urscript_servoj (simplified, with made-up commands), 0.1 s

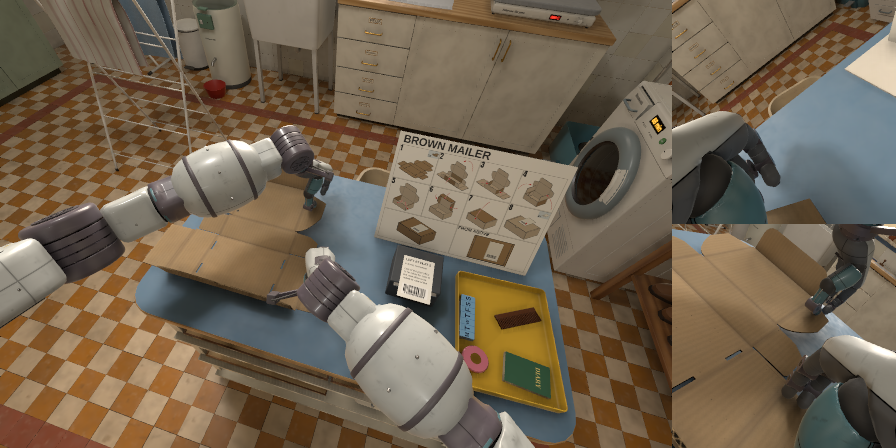R joints 69 53 -62 121 34 -67 50, 648 -153 22, 1 0 -100, 96 27 1, 95, tips 21 0 154, 30 116 154, 6 116 155. L joints 89 9 -63 61 40 -72 37, 912 -72 34, -16 0 -99, -97 16 16, 28, tips 24 -25 134, 25 -92 135, 9 -55 92. Torso joints 450. Base. Camera 309 -257 730, 60 12 -79, 26 -97 5
right: servoj([1.2090, 0.9234, -1.0857, 2.1076, 0.5877, -1.1692, 0.8644])
right: rq_move(51)
right: set_thumb([0.021, 0.000, 0.154])
right: set_index([0.030, 0.116, 0.154])
right: set_middle([0.006, 0.116, 0.155])
left: servoj([1.5583, 0.1496, -1.0931, 1.0598, 0.7020, -1.2514, 0.6494])
left: rq_move(194)
left: set_thumb([0.024, -0.025, 0.134])
left: set_index([0.025, -0.092, 0.135])
left: set_middle([0.009, -0.055, 0.092])
set_torso([0.450])
set_base([0.000, 0.000, 0.0000])

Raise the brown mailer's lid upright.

right: servoj([1.2007, 0.9143, -1.0957, 2.0799, 0.5974, -1.1581, 0.8566])
right: rq_move(30)
right: set_thumb([0.025, -0.004, 0.154])
right: set_middle([0.005, 0.127, 0.156])
left: servoj([1.5596, 0.1454, -1.0922, 1.0475, 0.7029, -1.2449, 0.6448])
left: set_thumb([0.024, -0.024, 0.134])
left: set_middle([0.009, -0.055, 0.093])
set_base([0.000, 0.000, -0.0003])
